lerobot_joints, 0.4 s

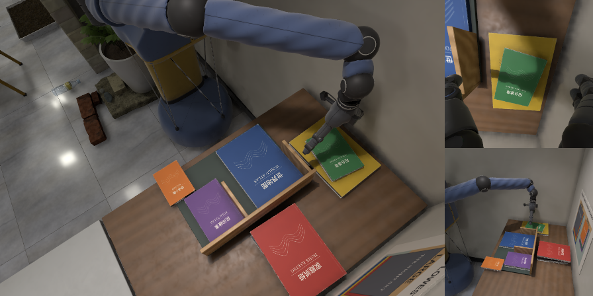R joints 113 -13 -127 49 -73 44 58, 938 185 125, 0 0 -100, -6 100 0, 152, tips 0 -115 160, 15 114 163, -15 113 163. Torso joints 532. Base. Camera 1161 -303 992, -41 16 -90, 55 83 -10
{"j1.pos": 112.9, "j2.pos": -12.8, "j3.pos": -126.8, "j4.pos": 48.7, "j5.pos": -72.7, "j6.pos": 43.8, "j7.pos": 57.7, "grip.pos": 100, "thumb_x.pos": 0.0, "thumb_y.pos": -115.0, "thumb_z.pos": 160.4, "index_x.pos": 15.2, "index_y.pos": 113.6, "index_z.pos": 162.9, "middle_x.pos": -15.2, "middle_y.pos": 112.9, "middle_z.pos": 162.9, "t1.pos": 531.9, "forward.pos": 0.0, "left.pos": 0.0, "turn_left.pos": 0.0}

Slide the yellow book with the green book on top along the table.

{"j1.pos": 112.4, "j2.pos": -12.5, "j3.pos": -126.0, "j4.pos": 49.0, "j5.pos": -72.2, "j6.pos": 42.3, "j7.pos": 59.1, "grip.pos": 100, "thumb_x.pos": 0.0, "thumb_y.pos": -114.8, "thumb_z.pos": 161.0, "index_x.pos": 15.2, "index_y.pos": 113.6, "index_z.pos": 162.9, "middle_x.pos": -15.2, "middle_y.pos": 113.3, "middle_z.pos": 163.0, "t1.pos": 531.9, "forward.pos": 0.0, "left.pos": 0.0, "turn_left.pos": 0.0}
